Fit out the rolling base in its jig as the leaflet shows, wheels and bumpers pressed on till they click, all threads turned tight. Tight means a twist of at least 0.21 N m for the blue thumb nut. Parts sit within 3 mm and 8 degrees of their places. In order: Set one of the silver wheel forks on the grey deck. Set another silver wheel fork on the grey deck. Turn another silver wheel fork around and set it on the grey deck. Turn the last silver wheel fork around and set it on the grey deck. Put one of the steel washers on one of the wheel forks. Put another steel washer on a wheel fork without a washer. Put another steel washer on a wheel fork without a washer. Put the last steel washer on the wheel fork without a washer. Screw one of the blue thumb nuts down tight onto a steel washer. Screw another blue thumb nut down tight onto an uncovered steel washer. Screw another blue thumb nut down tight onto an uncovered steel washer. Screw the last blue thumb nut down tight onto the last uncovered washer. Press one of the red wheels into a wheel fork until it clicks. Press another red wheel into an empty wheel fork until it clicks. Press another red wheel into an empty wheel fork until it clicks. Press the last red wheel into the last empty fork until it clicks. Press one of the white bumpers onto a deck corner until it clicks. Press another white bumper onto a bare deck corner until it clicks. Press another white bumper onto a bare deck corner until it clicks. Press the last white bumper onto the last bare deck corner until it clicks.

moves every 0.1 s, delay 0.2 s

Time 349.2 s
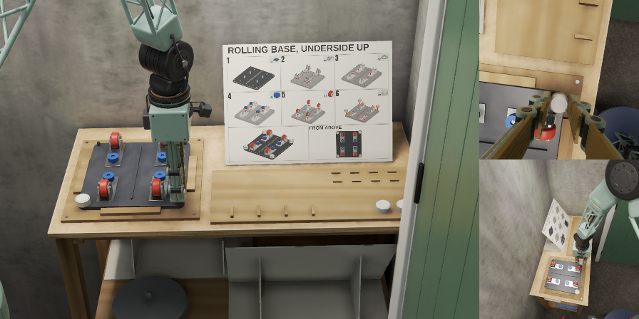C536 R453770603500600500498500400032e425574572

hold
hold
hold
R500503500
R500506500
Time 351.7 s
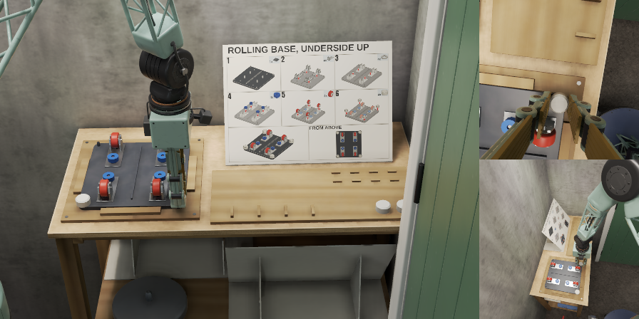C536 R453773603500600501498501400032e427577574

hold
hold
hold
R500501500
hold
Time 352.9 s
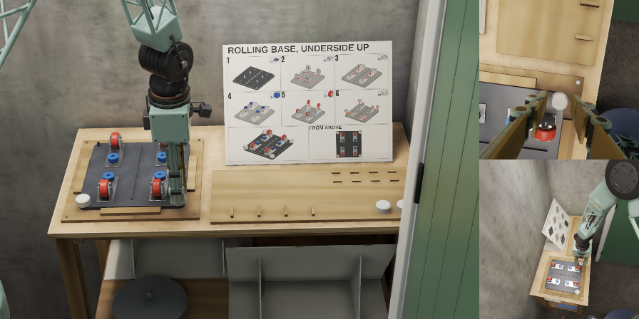C536 R453769603501600501499501400044e424573571

R550491496500504501500
R555500495500504500500
R556500494499504500500
R555500495499505499500
R556501495500505498500
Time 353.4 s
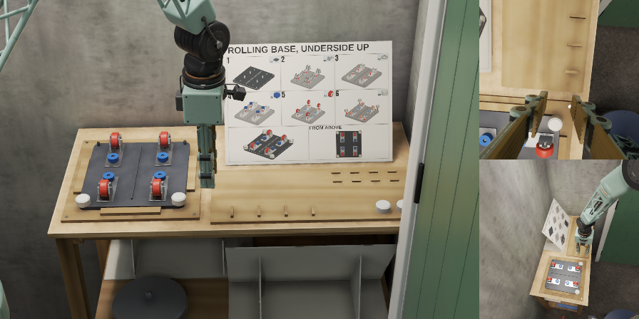C536 R473758602499600501492500400044e431571561

R555501495500504498500
R555500495500504498500
R556502495500505498500
R555501495500505498500
R556501496500504497500
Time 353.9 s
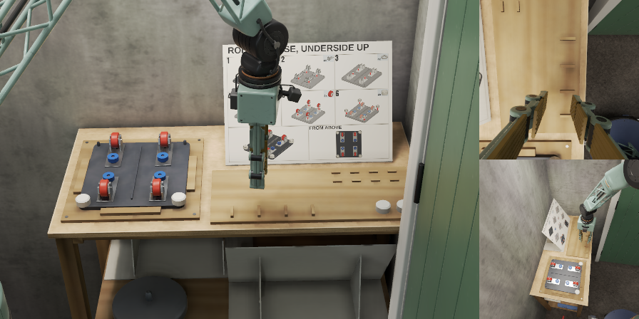C536 R502757600498600500485500401044e445579557

R556501495500504498500
R555500495500504498500
R555501495500505498500
R554501496501505497500
R555501496501504497500
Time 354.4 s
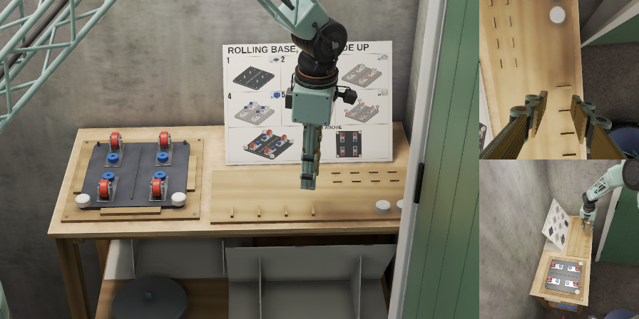C536 R531757598498600500477499403044e460591554

R554501495500504498500
R553503496500504498500
R547508497500504497500
R538513497501504497500
R524521498
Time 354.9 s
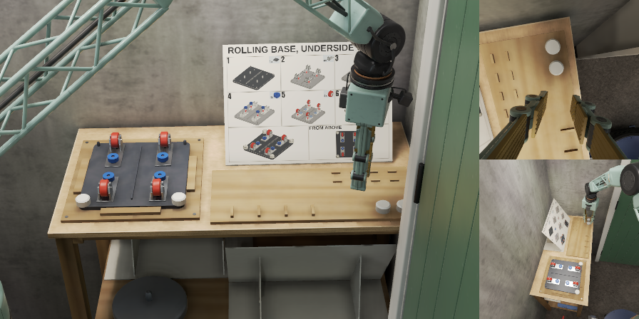C536 R559757596498600499469499405044e474607551

R512525499501502498500
R504523501
R501518501
R499509500500500498500
hold
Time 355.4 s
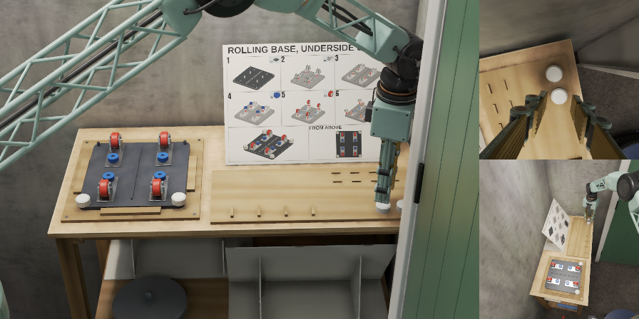C536 R571767595498600500465500406044e482620551

hold
hold
R500509500
R500516500
R501518500
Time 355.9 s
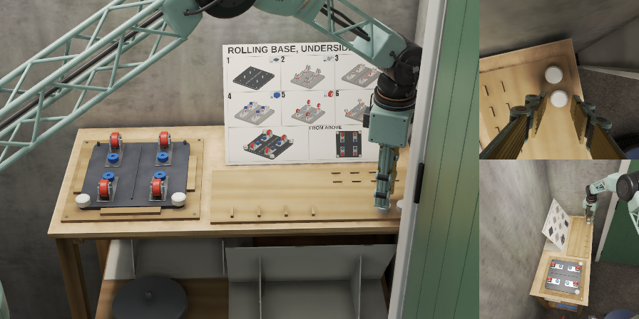C536 R570769595500600500465500406044e482620552

R500513500
R500506500
hold
hold
R500500500500500500479
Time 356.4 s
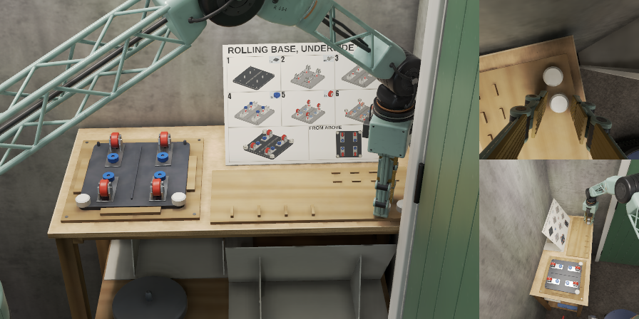C536 R570776595500600500465500406044e483624553

hold
hold
hold
hold
hold
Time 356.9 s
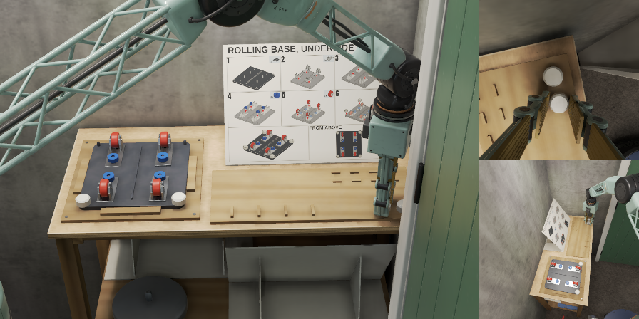C536 R570776595500600500465500406036e483624553

hold
hold
R500488500
R499475500
R497458501500499500500
R493453503500497500500
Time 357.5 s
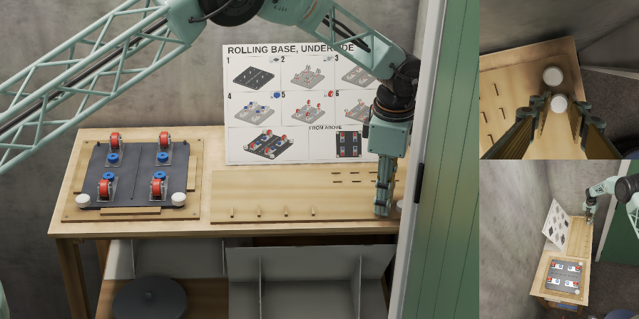C536 R571775595500600500465500406032e483623552

R481456508499497501500
R468467514499497501500
R456484519499497501500
R449494522499497501500
R446500523499497502500
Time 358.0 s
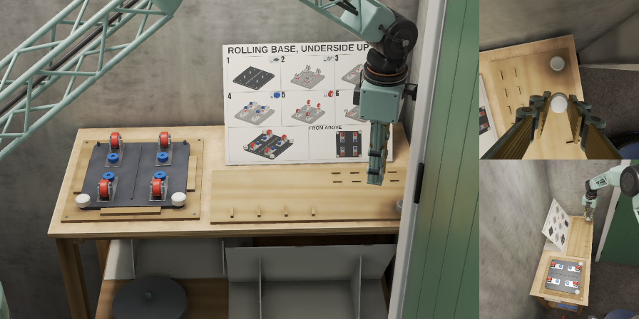C536 R565755597501600501468501405032e473606552

R446500523500497502500
R446500522500497502500
R447499523500497502500
R447500523500497502500
R446500523500497502500
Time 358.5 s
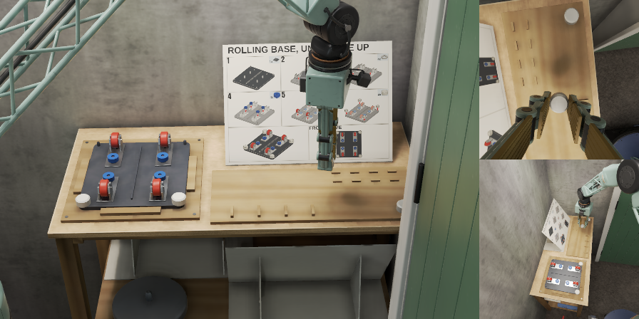C536 R535753609502600500473501404032e458593559

R446500523500497502500
R447500523500497502500
R447501522500497502500
R447500522500497502500
R447500522500497502500
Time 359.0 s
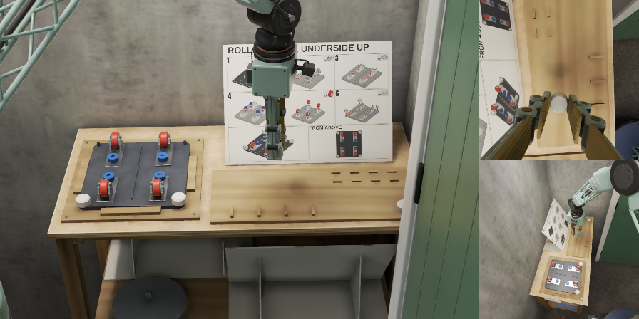C536 R507753621502600500479501402032e443584567

R447500523500498502500
R447500523500498502500
R446500523500497502500
R446500523500497502500
R446500523501497502500
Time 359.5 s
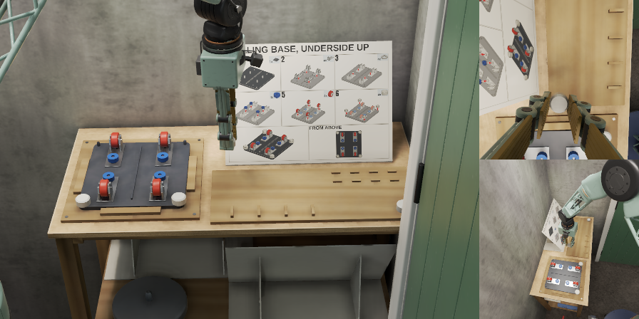C536 R479753632502600500483500401032e427578575

R447500524501497502500
R446500523500497502500
R447500523500497502500
R447500523500497502500
R446500523501497502500
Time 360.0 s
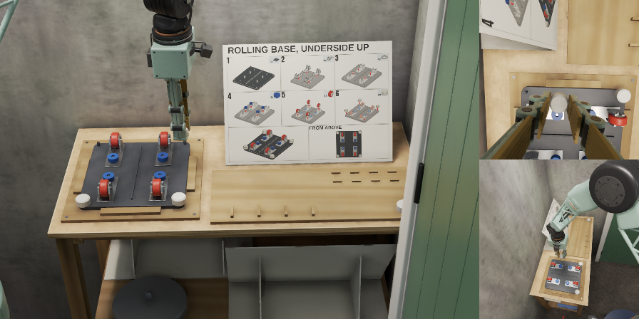C536 R451753643501600500489500401032e411575583

R447500523501497501500
R447500523501497501500
R448500523500497502500
R452501521500497502500
R457503519
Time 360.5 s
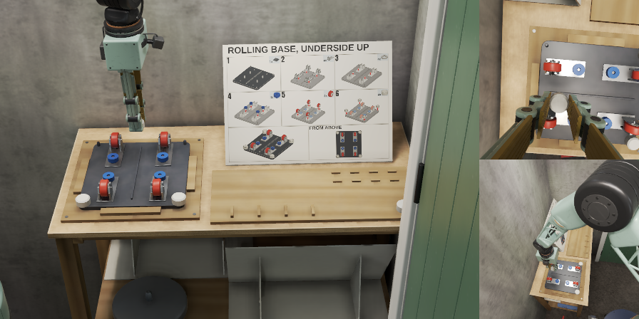C536 R423753655502600500494500400032e394573591

R464507516501498502500
R473511513
R485515508
R495515503
R500510500
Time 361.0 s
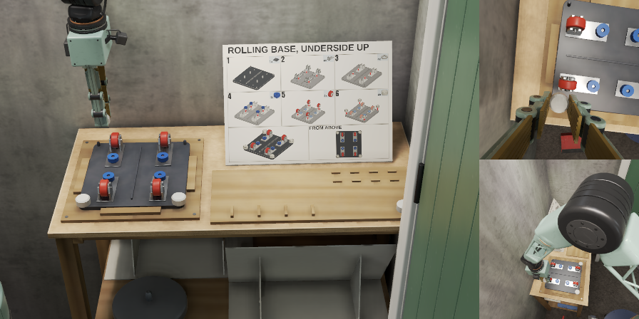C536 R402755663501600499498499400032e382575597

hold
hold
hold
R495507500
R490514500
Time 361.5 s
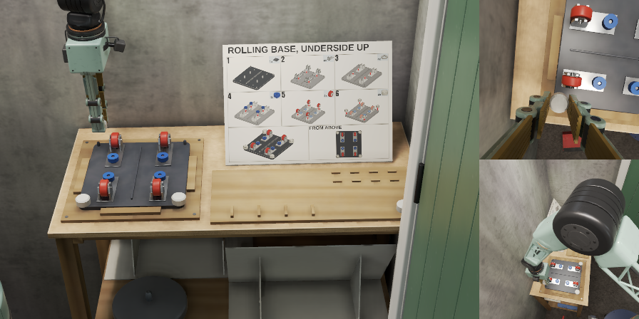C536 R400760664500600500498500400032e382578600

R492519500
R497519499
R500516500501499500500
R500513500
R499510500
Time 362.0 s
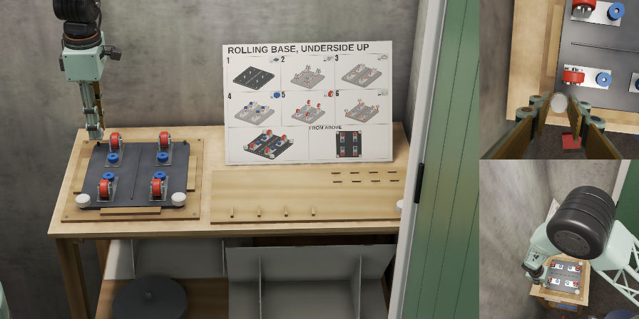C536 R398766664500600500498500400032e381582604

R500509500
R500505499
hold
hold
hold
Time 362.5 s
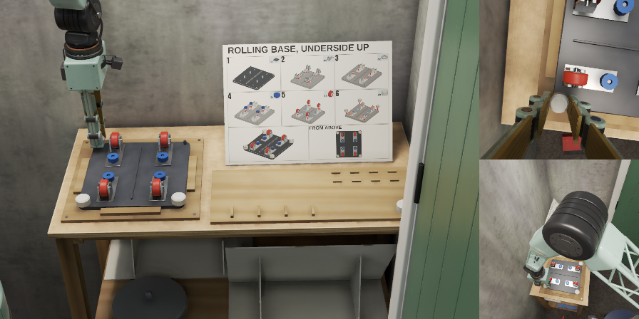C536 R398772664500600500499500400032e382585606

R500503501
R500505501
R500506500
R500504500
R500505500
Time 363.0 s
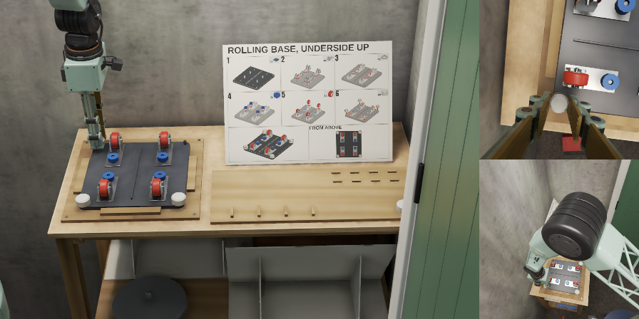C536 R398773664500600500499500400032e382586607

R500506500
R500507500
R500508500
R500508500
R500509500
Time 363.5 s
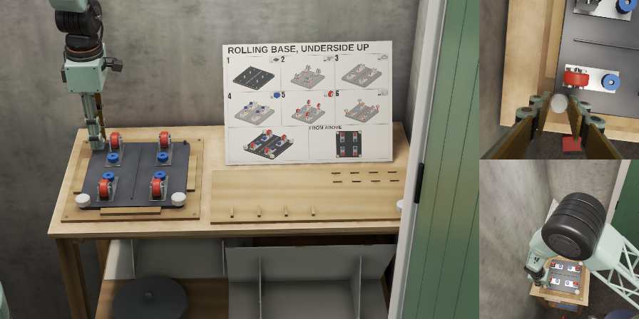C536 R398773664500600500499500400032e382586607

hold
hold
hold
R501505500
R501501500
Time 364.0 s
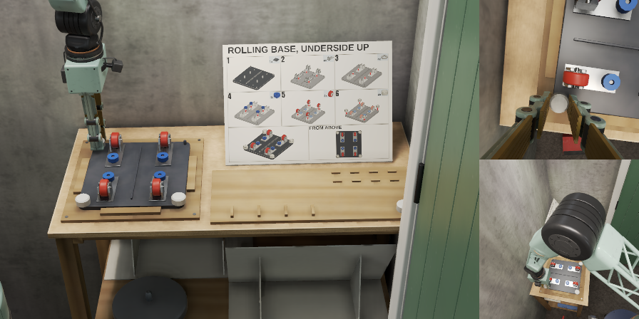C536 R397773664500600500499500400032e382586608

R500500500
R500499500
hold
hold
hold
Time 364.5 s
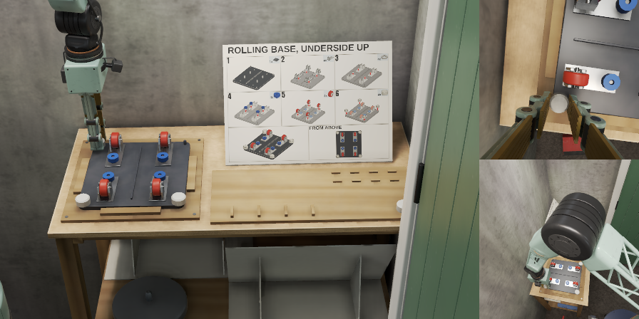C536 R397773664500600500499500400032e382586607

R501499500500500500512
hold
hold
hold
hold
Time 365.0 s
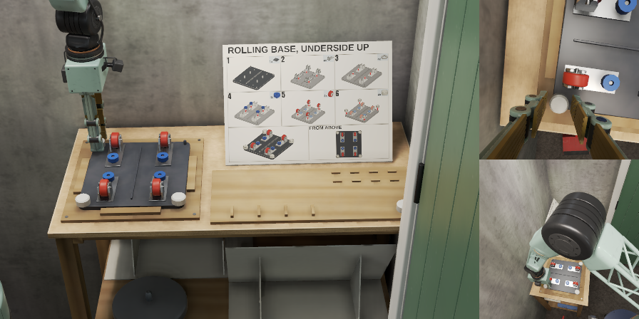C536 R398773664500600500499500400044e383586607

hold
R499485500
R502470499
R513461494500501500500
R528468489499502500500
R542481484499503501500
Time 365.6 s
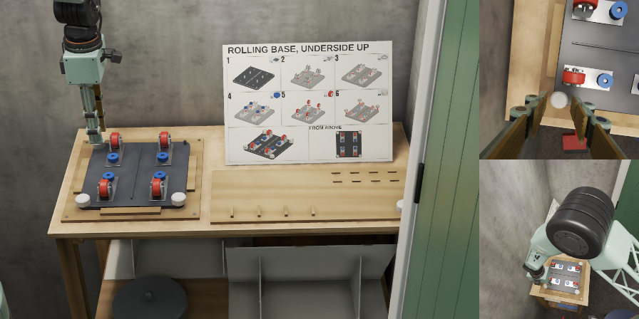C536 R398767664500600501499501400044e382582604

R550491481499503500500
R554499479499503500500
R554500479499503500500
R555501478499503499500
R554501479500503499500
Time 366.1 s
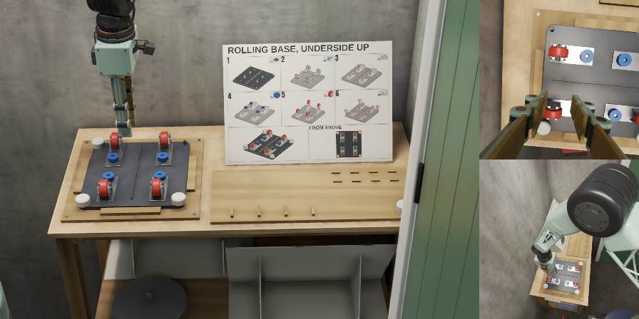C536 R419757656499600501494501400044e394576593

R553500479500503498500
R554500479499503498500
R553500479499503498500
R554501479
R554500479500503499500
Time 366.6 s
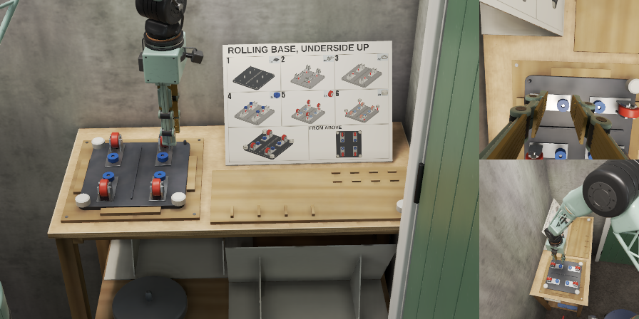C536 R449757645499600500488500401044e411577586

R554501479499503499500
R554501479499503498500
R553501480500503498500
R553500479500503498500
R554500479500503498500
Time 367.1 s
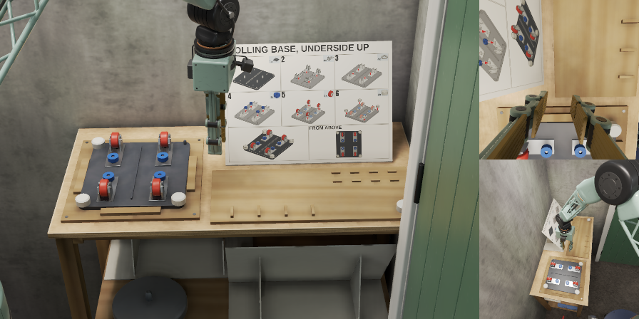C536 R478758634499600500484500401044e428581579

R553500479499503498500
R553500479499502498500
R554500479500502498500
R554501480500503498500
R554501479500503498500
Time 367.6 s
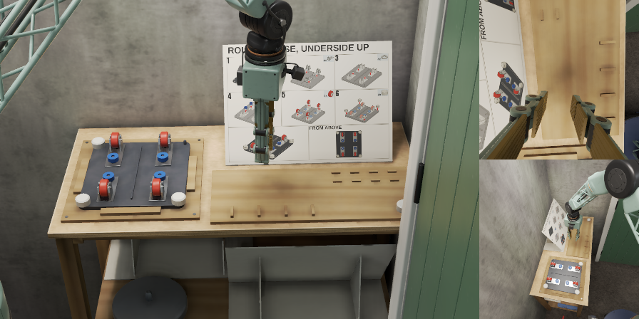C536 R506757624499600500479500402044e443587571

R553501480500503498500
R553501479500503498500
R554500479499503498500
R554501479499503498500
R554501480500503498500
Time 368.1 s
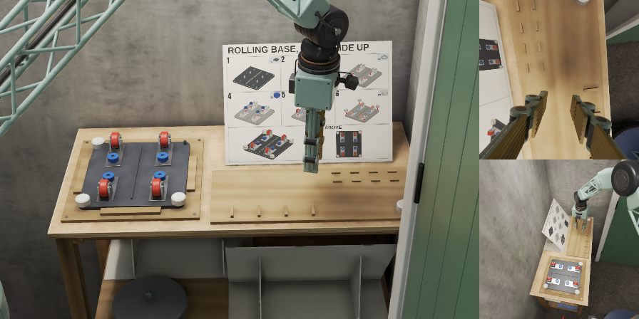C536 R534757613499600500474500404044e459596563

R554501480500503498500
R554500480500503498500
R553501480
R552502480500502498500
R547506482500503498500
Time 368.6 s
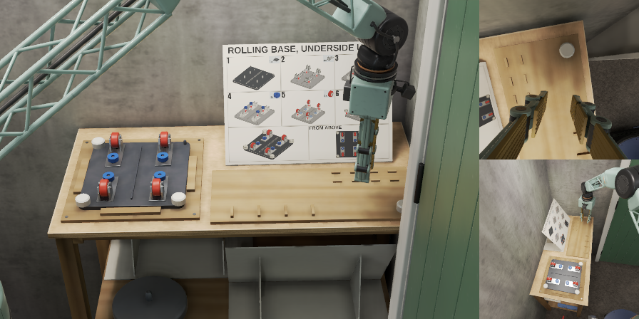C536 R562757603498600500469499405044e473610556

R540511485
R526519491501502497500
R514526496
R504525500500501498500
R501519502
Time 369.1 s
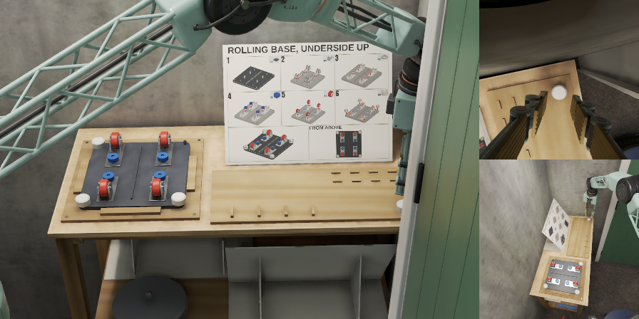C536 R581761595498600500465499406044e486627550

R499511501
hold
hold
hold
R500508500
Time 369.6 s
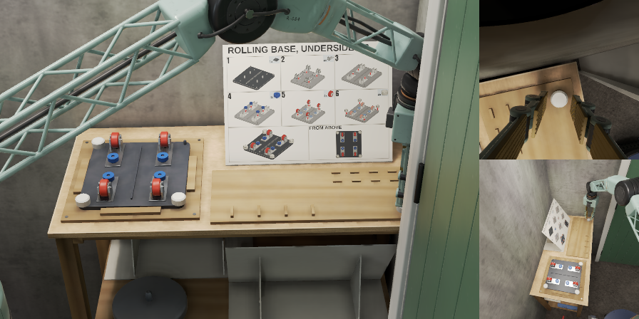C536 R582770595500600500465500406044e487631551

R501515500
R501518500
R501512500
R500506500
hold
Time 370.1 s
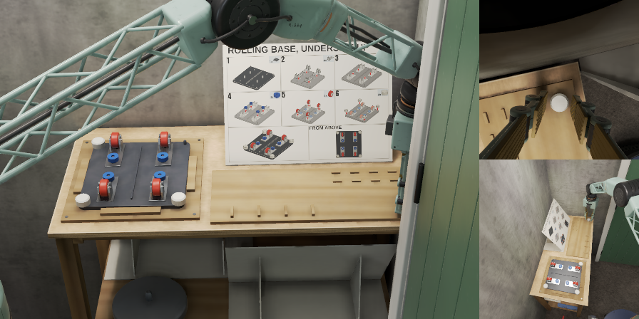C536 R583775595499600500465500406044e488634552

hold
R500499500500500500479
hold
hold
hold
hold
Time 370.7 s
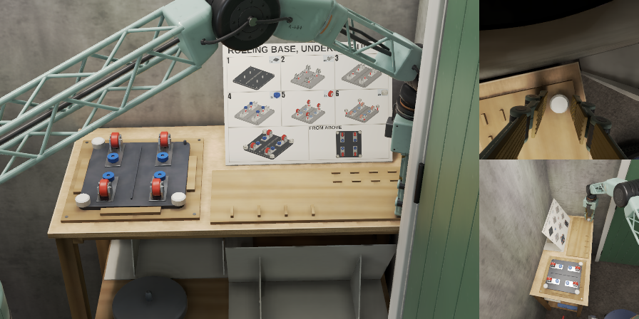C536 R583776595500600500465500406044e489635552

hold
hold
hold
hold
hold
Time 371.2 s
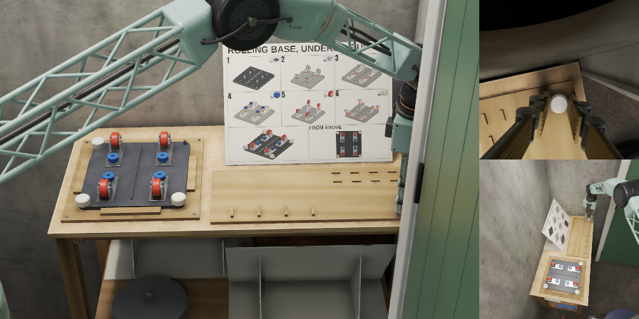C536 R583776595500600500465500406032e489635552

R500489500
R499475500
R497458501500498500500
R494452503500497500500
R481456507499497501500
R467467512499497501500
R455482517499496501500
